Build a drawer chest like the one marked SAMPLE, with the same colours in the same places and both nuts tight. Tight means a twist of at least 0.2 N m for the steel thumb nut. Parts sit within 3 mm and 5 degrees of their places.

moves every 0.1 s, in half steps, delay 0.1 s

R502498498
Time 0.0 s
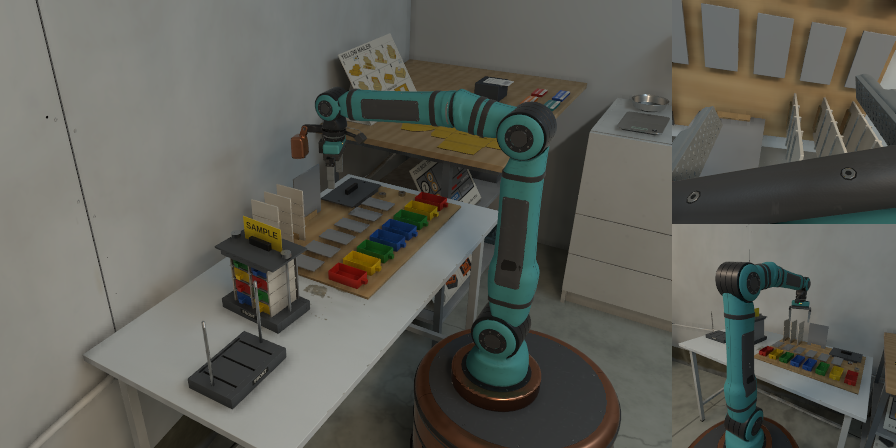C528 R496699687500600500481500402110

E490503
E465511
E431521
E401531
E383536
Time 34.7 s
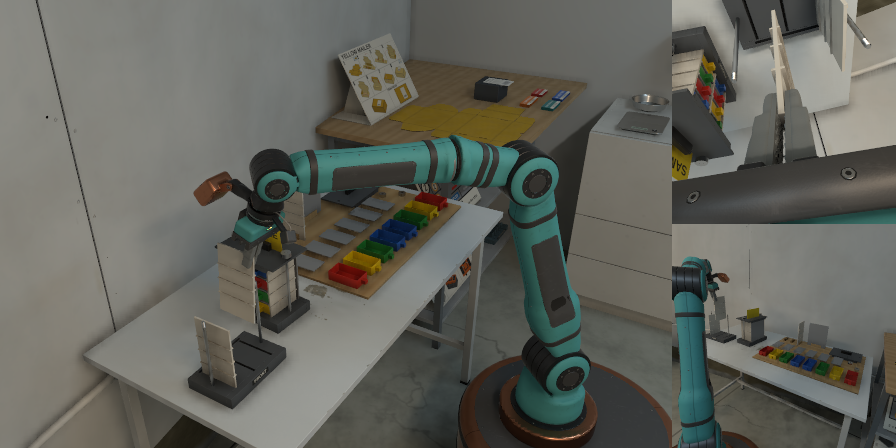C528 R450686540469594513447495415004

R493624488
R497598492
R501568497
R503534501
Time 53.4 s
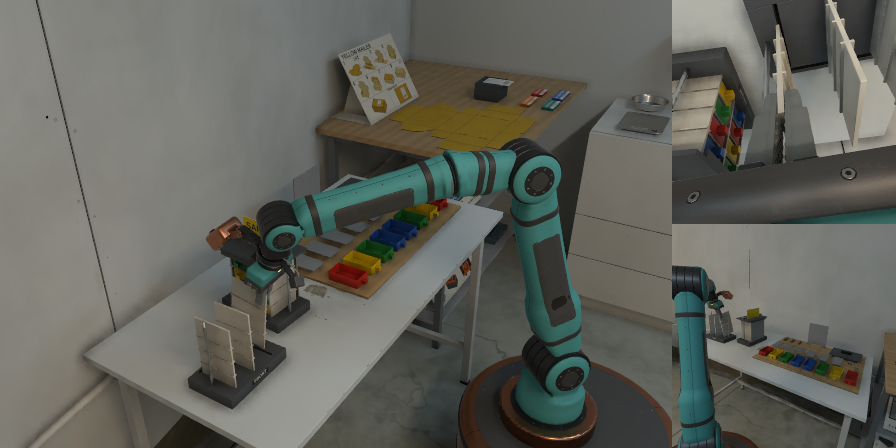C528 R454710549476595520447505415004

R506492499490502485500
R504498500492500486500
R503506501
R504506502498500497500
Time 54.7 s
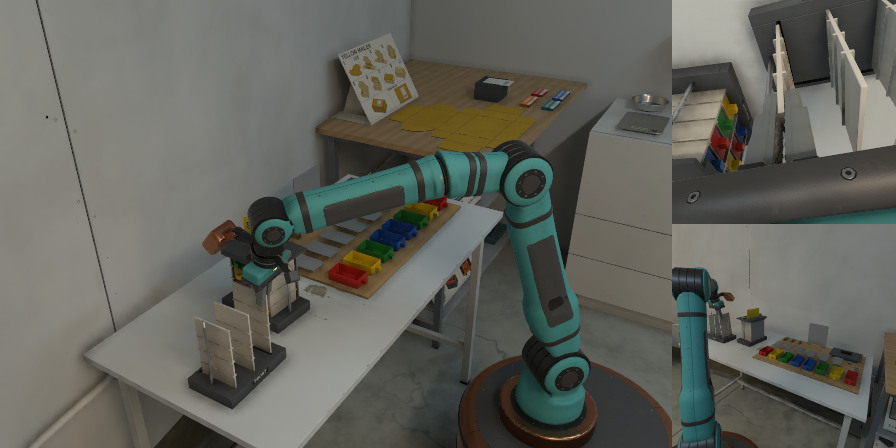C528 R455712549484598516447505415004

R499504498
R497502495
R495504492
R496504490
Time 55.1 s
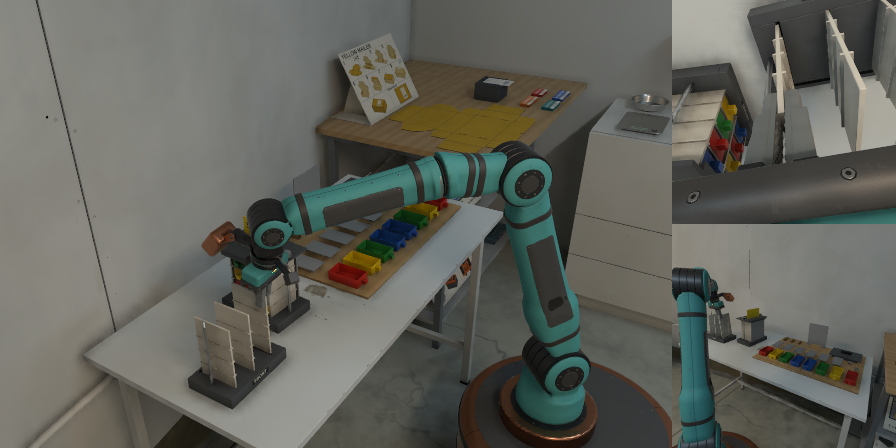C528 R454712548485597516447506415004

R503504493
R508506497
R510504505496500500500
R507502512493500500500
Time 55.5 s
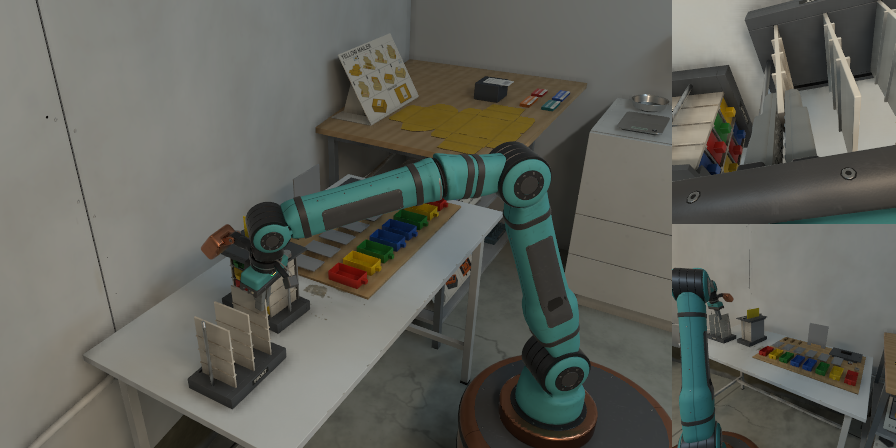C528 R455713548485597516447506415004

R503504519489500497500
R499506524486500497500
R497508518489500497500
R500510512
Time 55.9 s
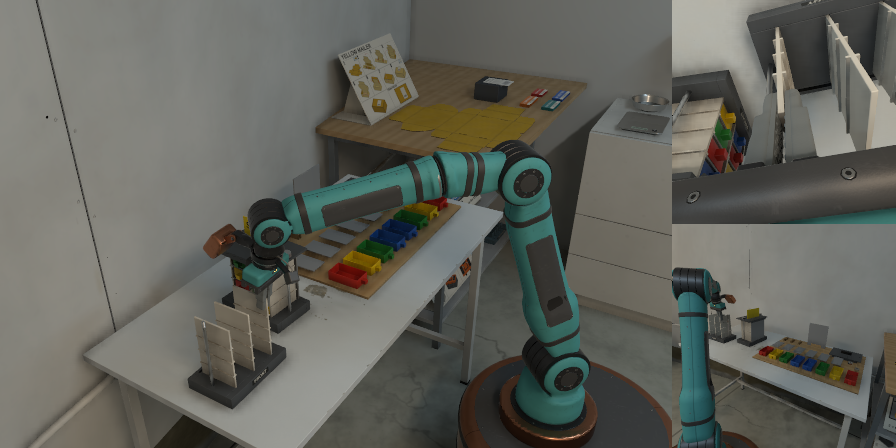C528 R455715551486599509447500415004

R500510504500500500500
R501508502
hold
hold
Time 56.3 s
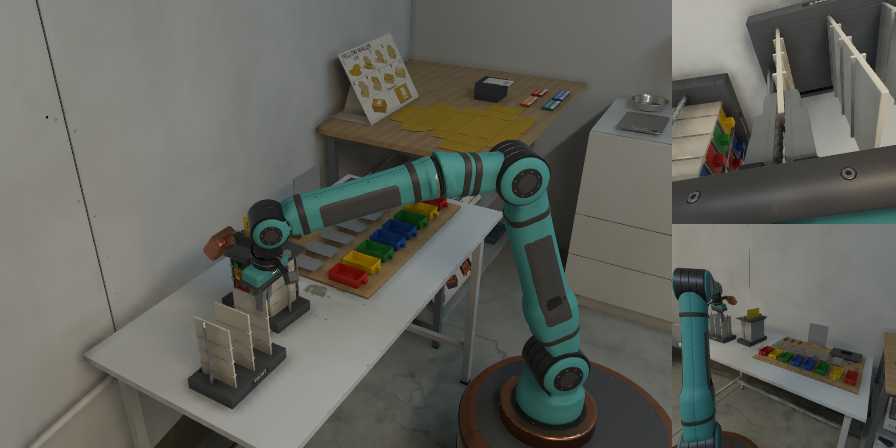C528 R455716551486599509447500415004

R502502503500500500516
hold
hold
R503498501
R503492501
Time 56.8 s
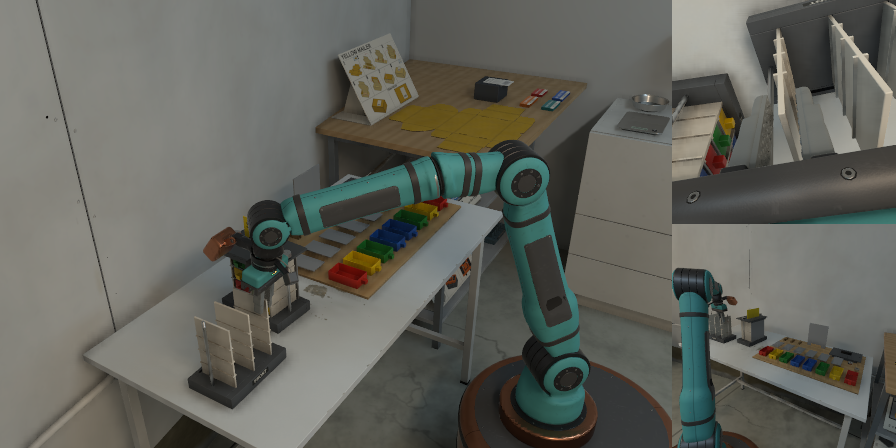C528 R454717551486599509447500415020

R503480501
R502462503
R504434507500504500500
R507408515500510500500
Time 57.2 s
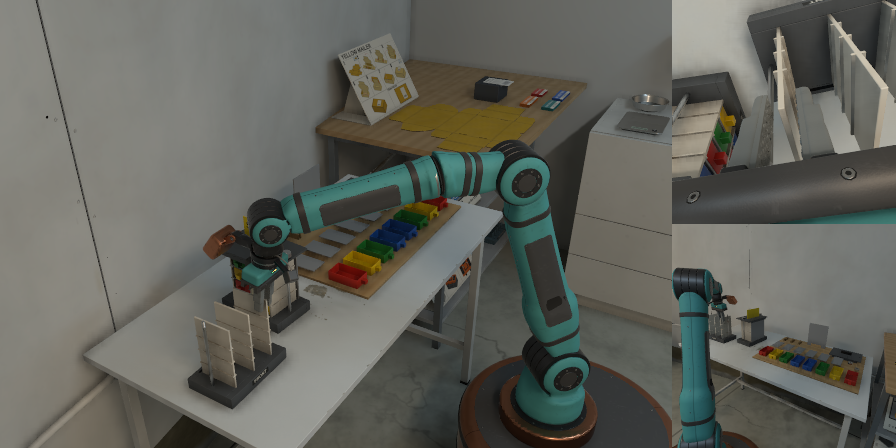C528 R455714551486599509447500415020

R514392534499520498500
R519388555499528498505
R527400581496532498500
R532418601498534497500
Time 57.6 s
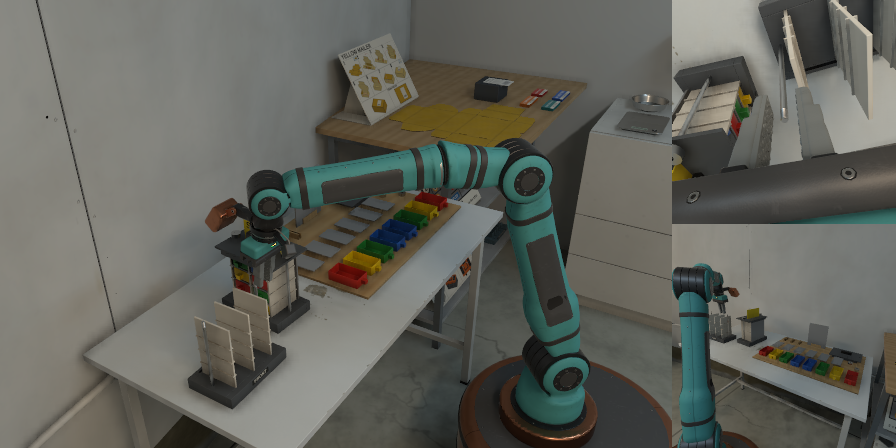C528 R457696557488599510437500422025

R537442618497534497500
R539458626499534499500
R540474629499534499500
R540482632498532499500
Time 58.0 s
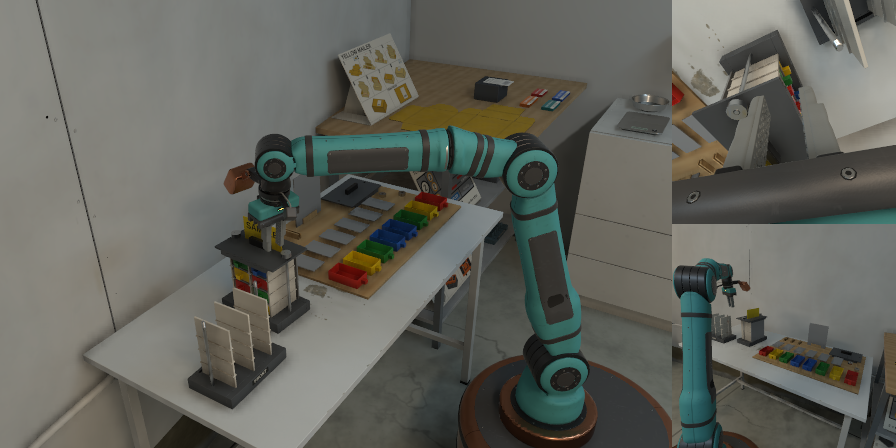C528 R462686577491599510423499437025

R537492632498532496500
R535494635498532496500
R530498635498534496500
R524500636498534499500
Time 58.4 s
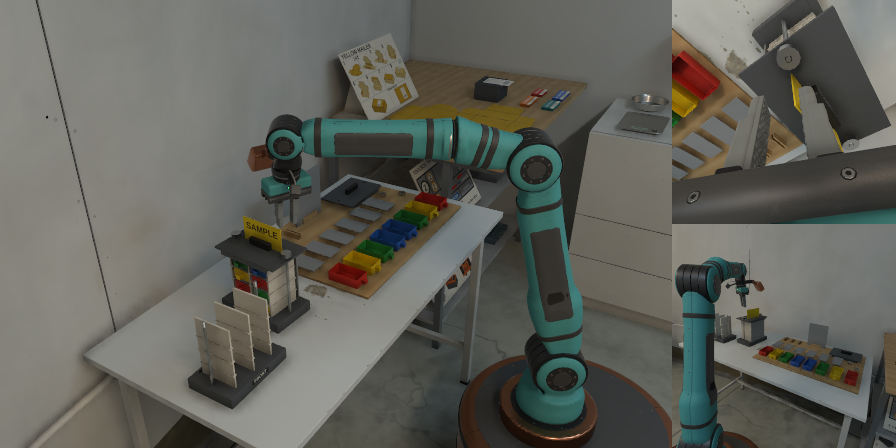C528 R468685600495599509412500453025

R514502637498534499500
R504504637498532499500
R493506636498532499500
R488510635498532499500
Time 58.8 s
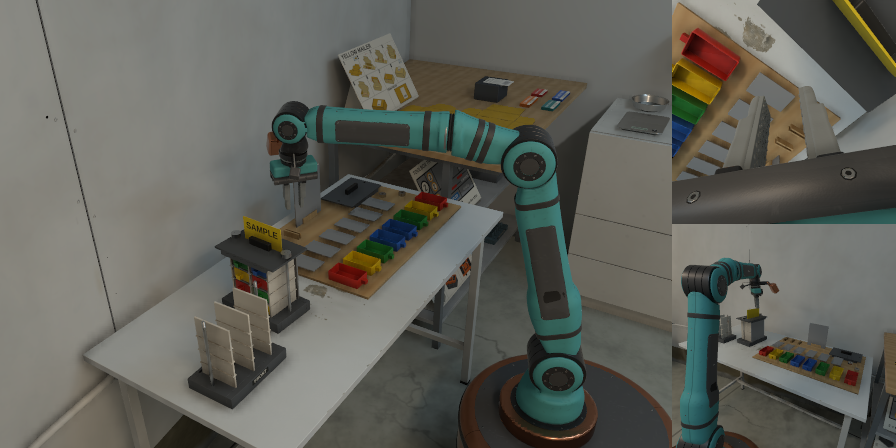C528 R470685623497600508404499471025

R489512634498534499500
R489514635498534500500
R492516634498534500500
R495518634498532500500
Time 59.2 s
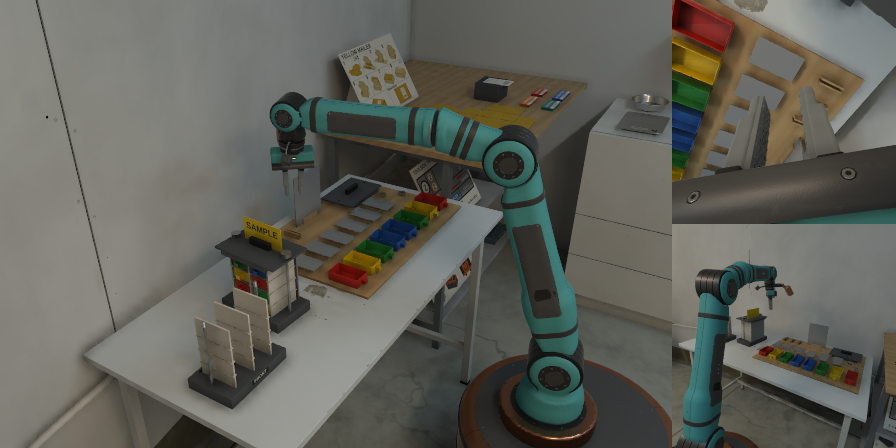C528 R468688646499600506400499491025

R498518634498532500500
R499518632498532500500
R499518632498534500500
R499518633498534500500
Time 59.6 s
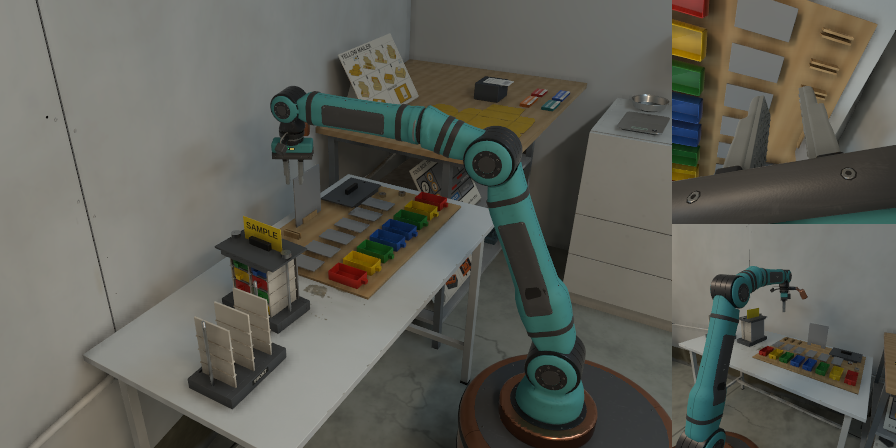C528 R467691670500600504401499511025

R500518633498534500500
R503520632498532500500
R503520631498532500500
R503522629498532501500
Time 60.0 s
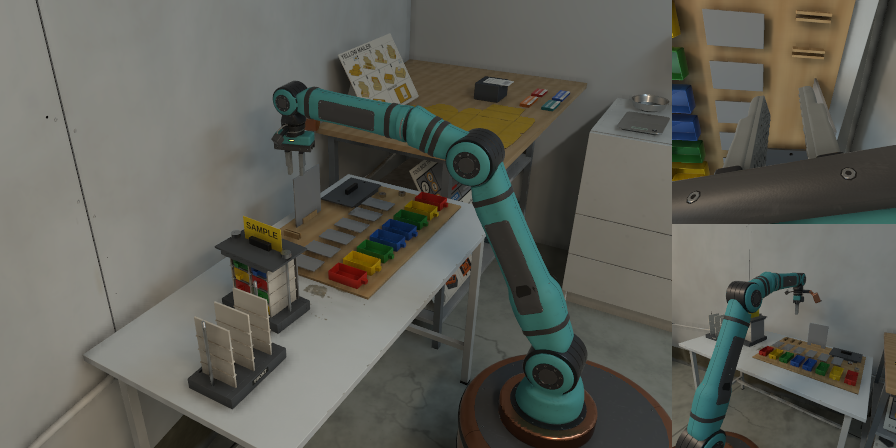C528 R467695693500600502405500530025

R502524628498532501500
R502526622498532501500
R502528600498526501500
R501530572500520500500
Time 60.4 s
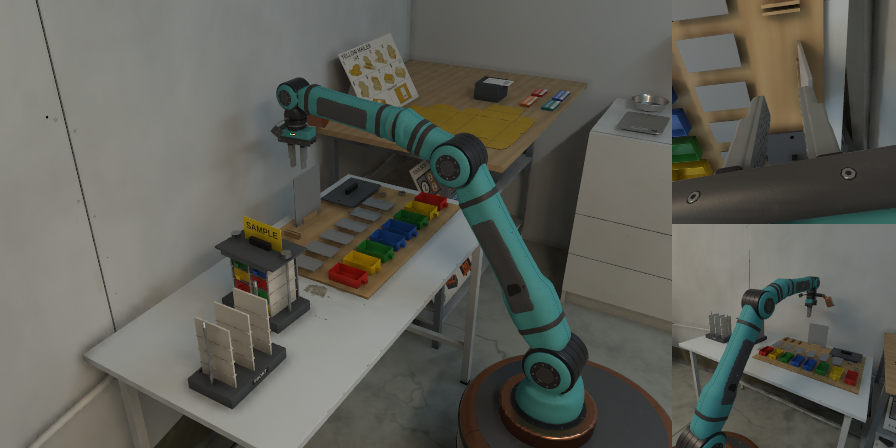C528 R467700715500600500412500548025

R501532538
R503532517
R502524503501502502500
R502512499
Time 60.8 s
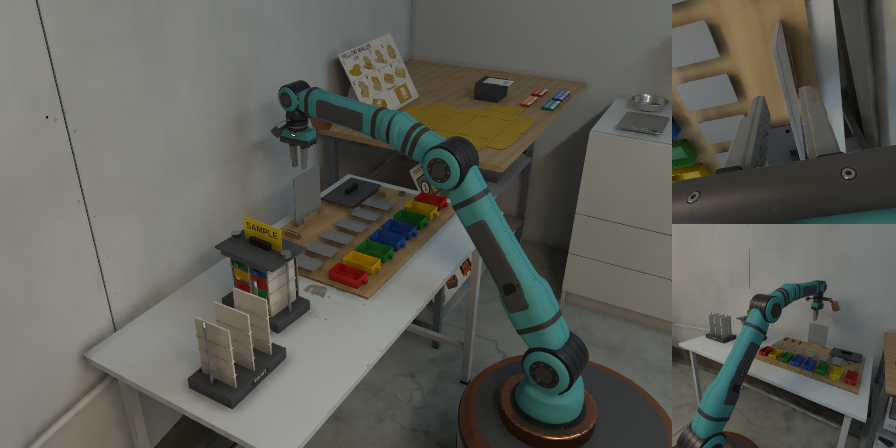C528 R467706722500600500416500554025

hold
R502498499500500500500
hold
hold
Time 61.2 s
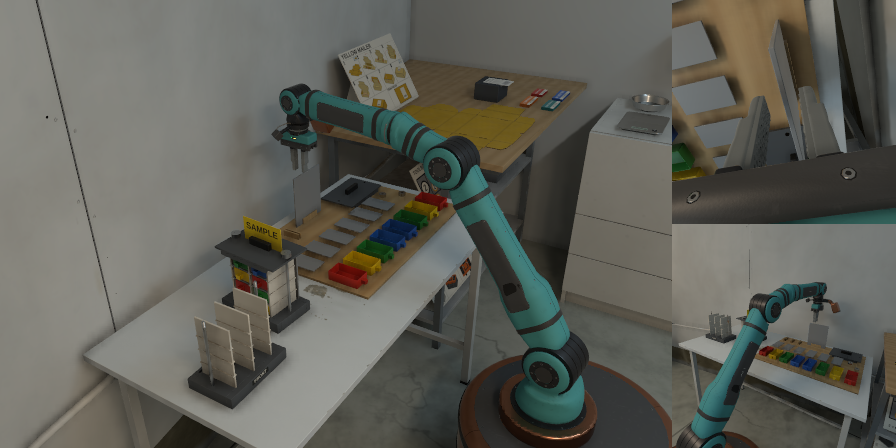C528 R467707722500600500416500554025

hold
hold
R501496494
R500496493
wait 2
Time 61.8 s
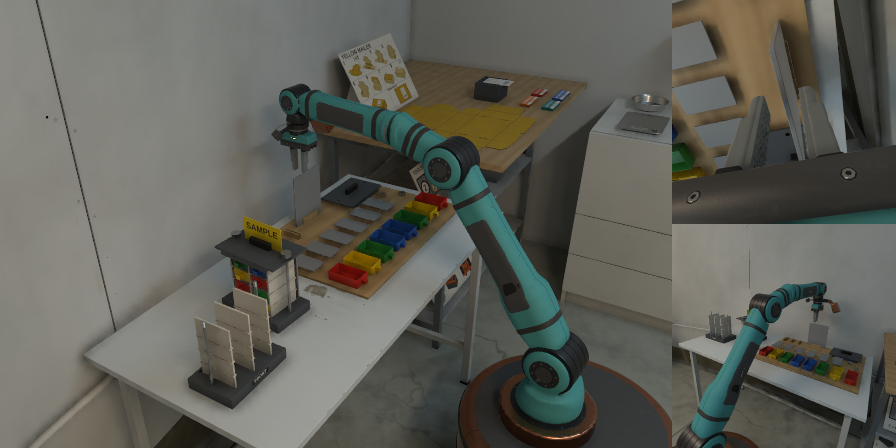C528 R467707722500600500416500554025

hold
R499508498
R497518499
R497536499
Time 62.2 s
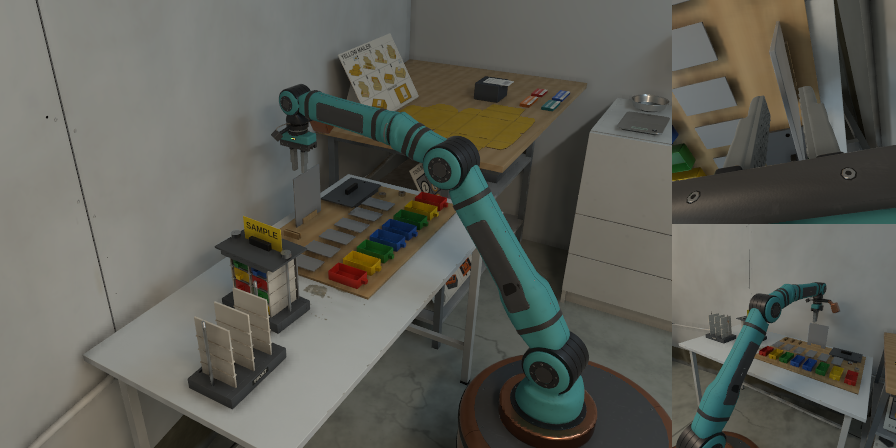C528 R467708722500600500416500554025

R497544499
R499542498
R501534497
R501518497
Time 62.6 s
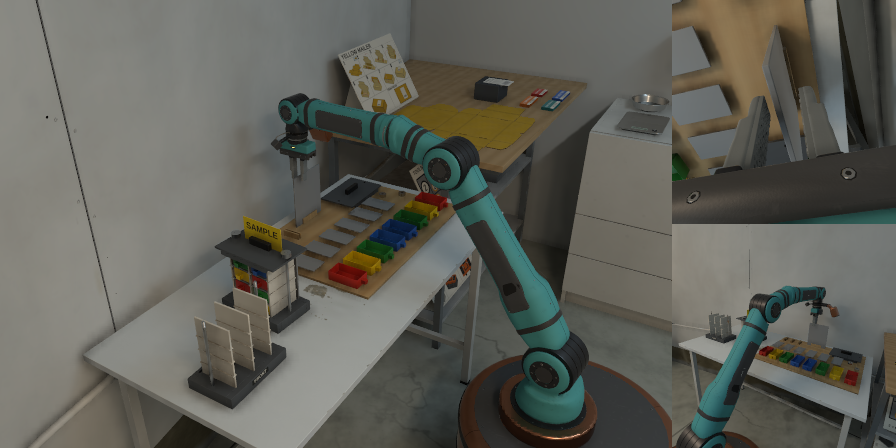C528 R466716722500600500416500554025

hold
hold
R502498499500498500475
hold
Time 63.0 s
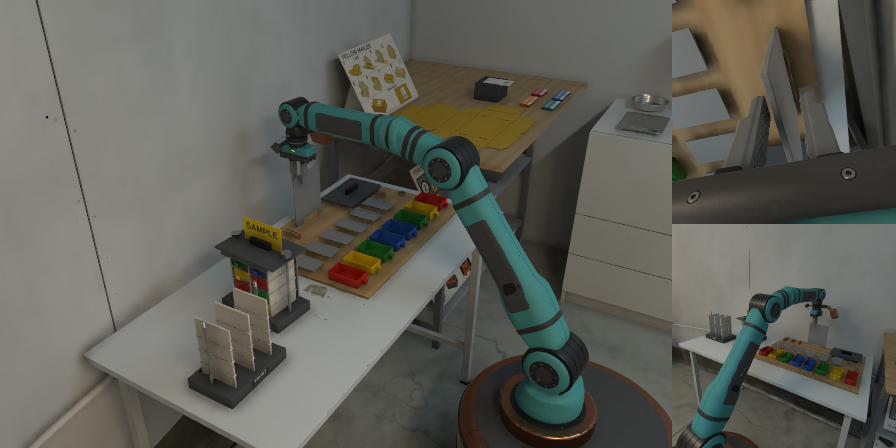C528 R466717722500600500416500554015

hold
hold
hold
hold
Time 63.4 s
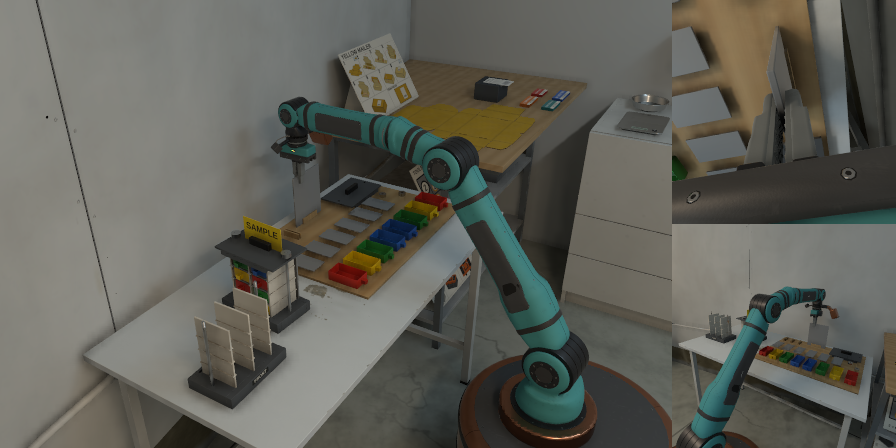C528 R466717722501600499416501554005

R502480499
R501460497
R500440488
R499434472
R493438438
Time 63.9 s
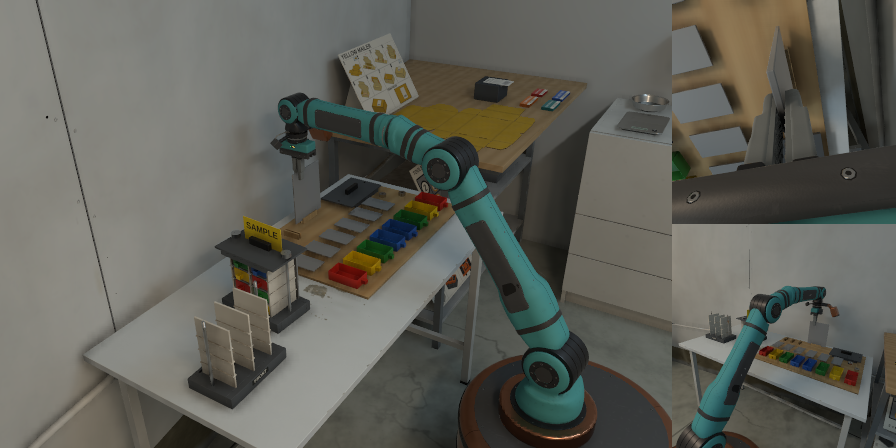C528 R466711721500600499416501554005

R488446406
R475456379
R466466368
R454476365
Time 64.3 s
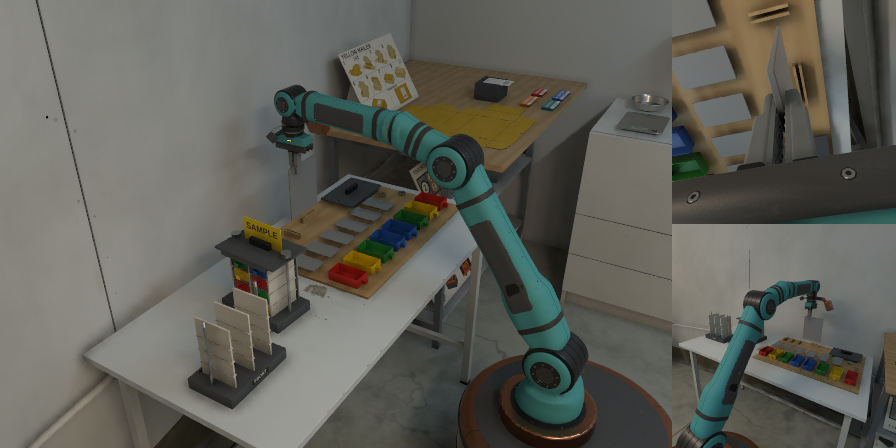C528 R463703706500600500416500554005

R446484366
R437488372500500500500
R431492373
R426496376
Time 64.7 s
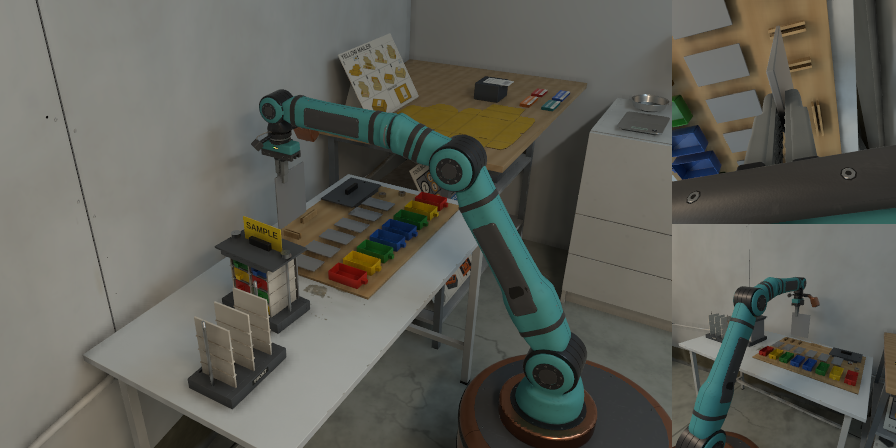C528 R453700683500600500416500554005

R422500379
R419502381
R416504383
R414506384
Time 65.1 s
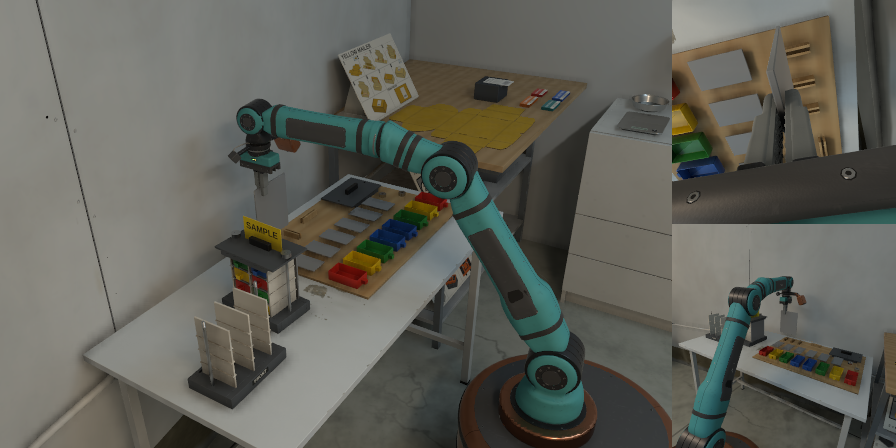C528 R440701663500600500416500554005

R412508385
R414508384
R415508386
R417508385
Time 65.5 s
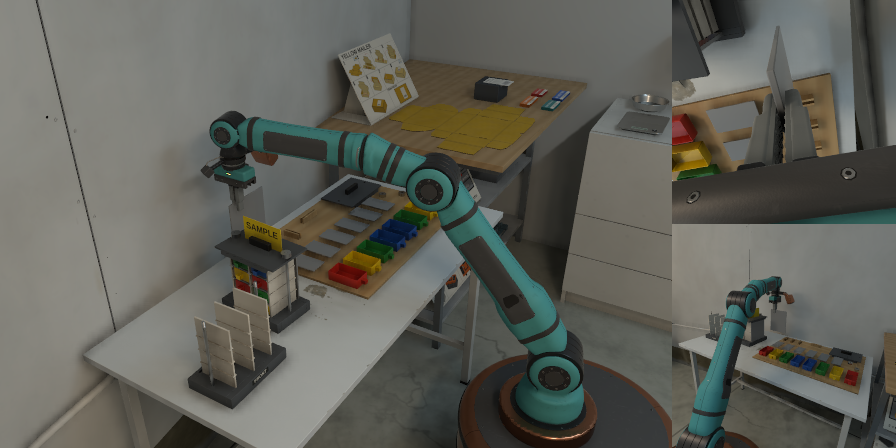C528 R424703643500600500416500554005

R419508384
R422510379
R426510376
R432508375499500498500
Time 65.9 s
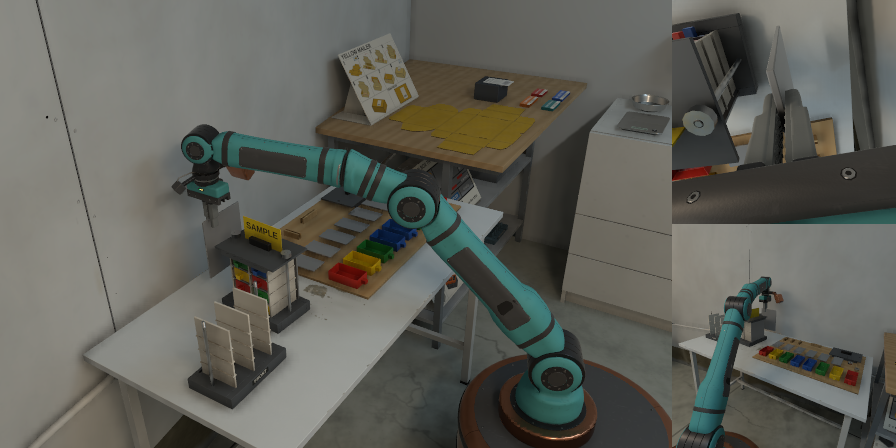C528 R410705623500600500416500554005

R438506373501500497500
R449504369500500496500
R462502363500498496500
R480498361500498496500
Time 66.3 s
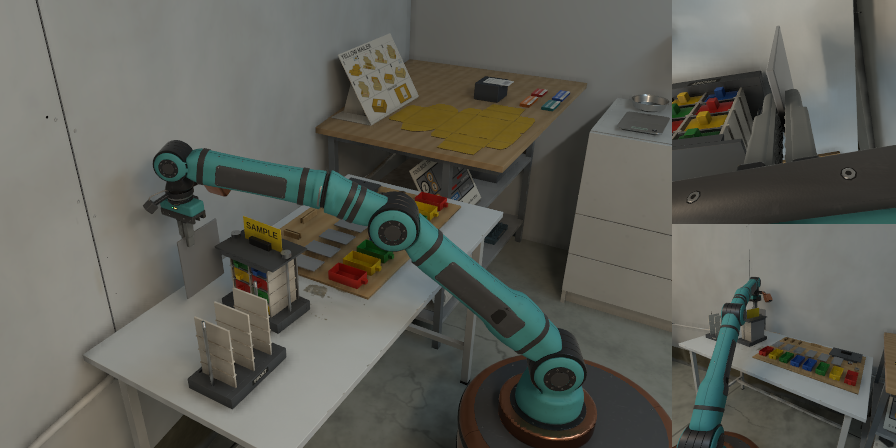C528 R399706601502600501416501554005

R498494359500498496500
R517490362500500496500
R534488363500500496500
R549488368
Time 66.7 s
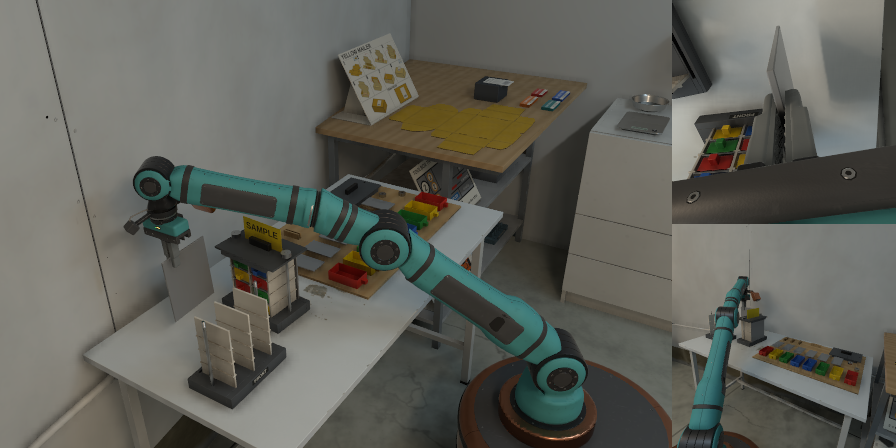C528 R399706577505600501415504553005

R563486372
R575488379499498498500
R582490387
R579502403
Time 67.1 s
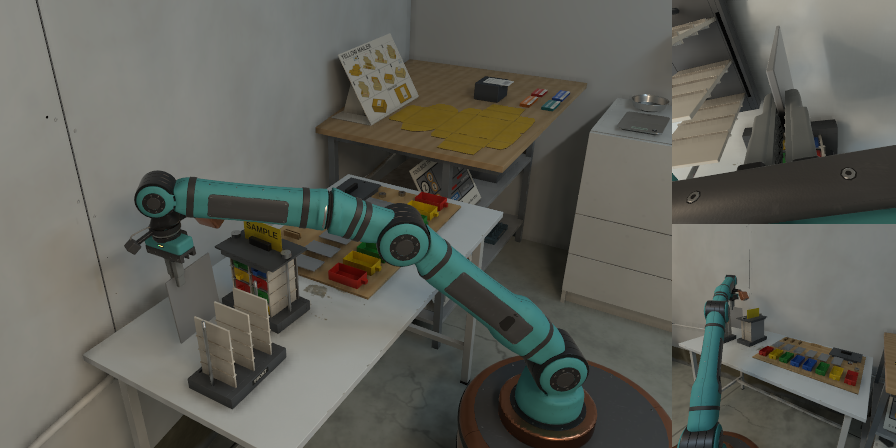C528 R409704554506600501415505553005

R567514425
R545526455
R525532480
R510522496
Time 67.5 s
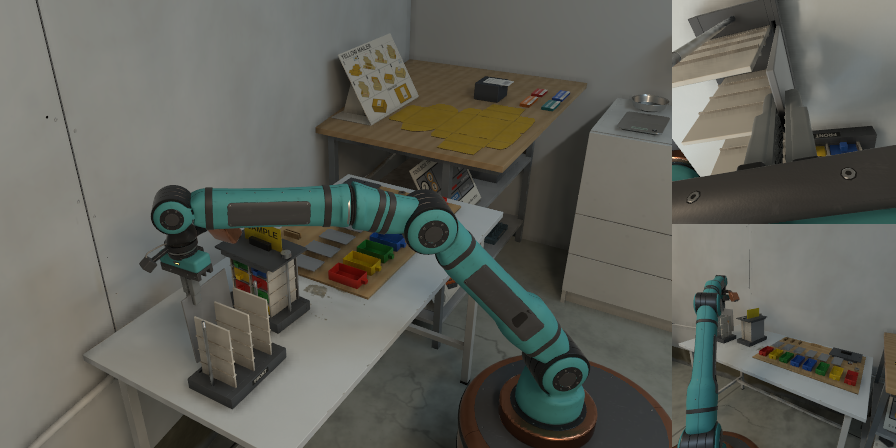C528 R419708542506600501415505553005

R504510502
hold
R503496501
hold
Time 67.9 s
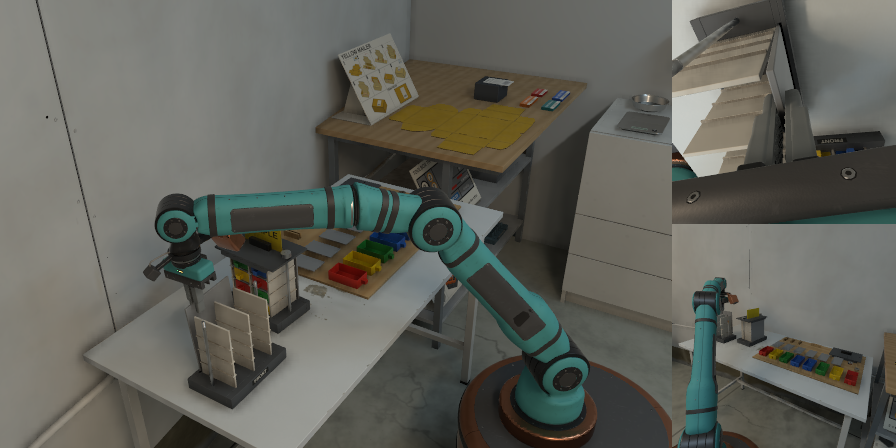C528 R420710542506600501415505553005

hold
hold
R503496505
R504496507
hold
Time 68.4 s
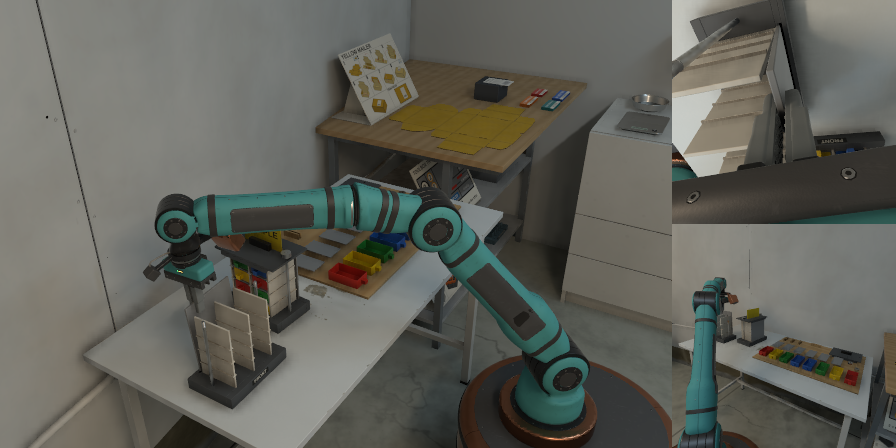C528 R420710542506600501415505553005

hold
hold
R500500500
R499502498
R500504500
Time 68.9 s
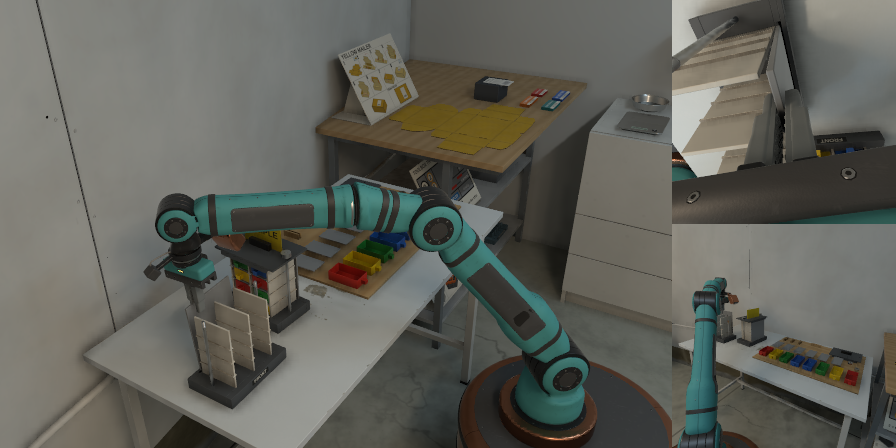C528 R420711542506600501415505553005

R501504502
R499502503
R496498505
R493498507
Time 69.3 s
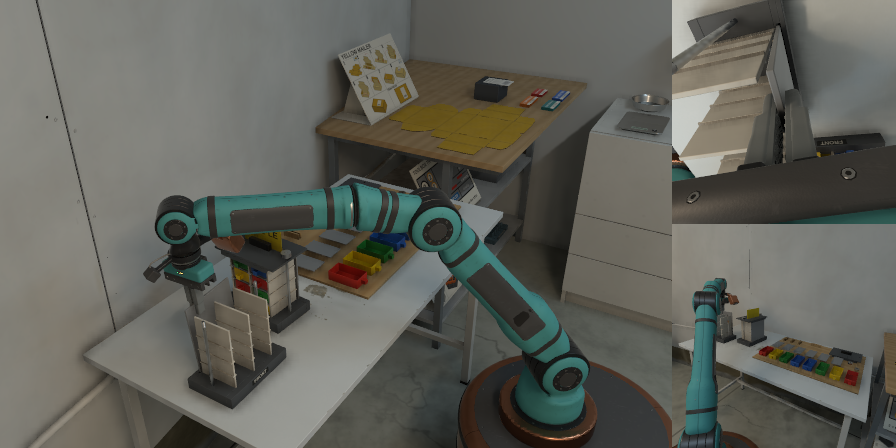C528 R419712542507600500415505552005

R493498507
R495498503
R499500498
R505502497501502506500
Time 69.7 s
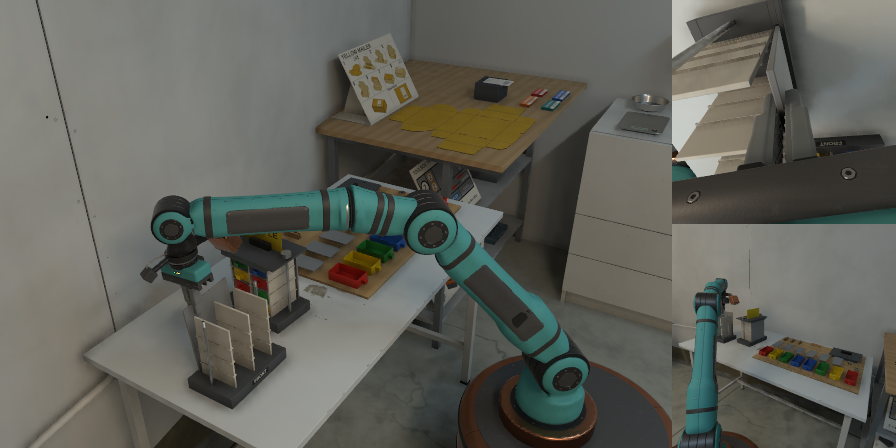C528 R418712542508600500415507553005

R512504497501502509500
R519506500500500512500
R523508502500500514500
R518510503
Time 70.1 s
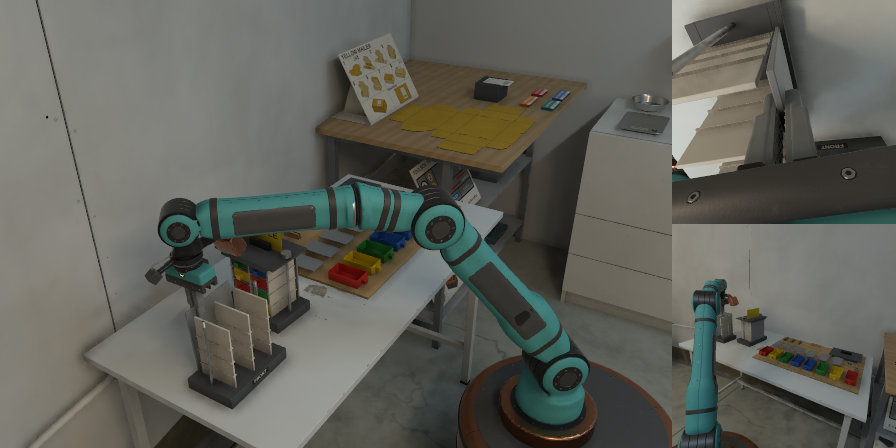C528 R420714542502600500415502553005

R511510503
R506510501
R503508501
hold
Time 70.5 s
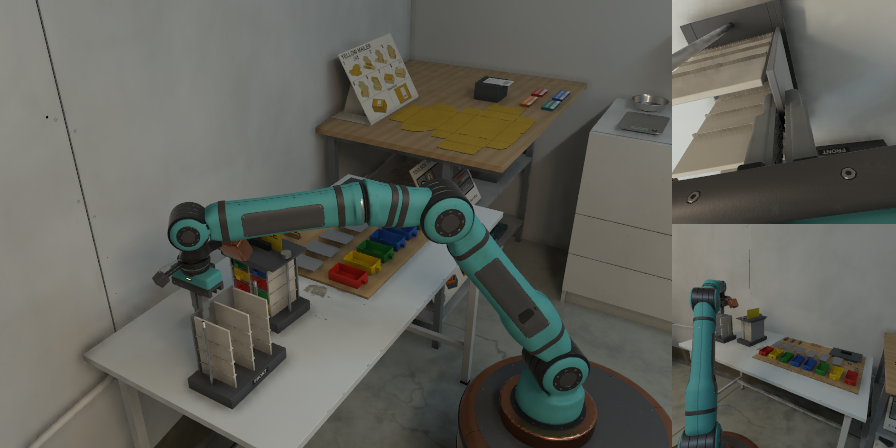C528 R422716542500600500415500553005

hold
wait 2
R503500501500500500515
hold
hold
